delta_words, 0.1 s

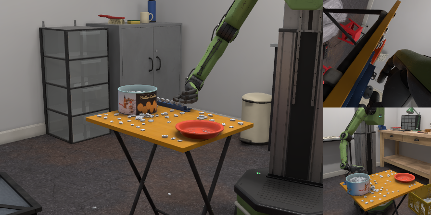R 71 401 1741, -78 13 -61, 61 0 -79, 11, tips 20 29 106, 18 65 108, 6 43 74, -10 40 66. Base. Camera 444, 0 24 97, 100 -1 0

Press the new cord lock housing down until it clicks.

R right 1 up 26 away 1 tipaway 0 close 1t503500500i500500500m500500500r500500500 B500500500
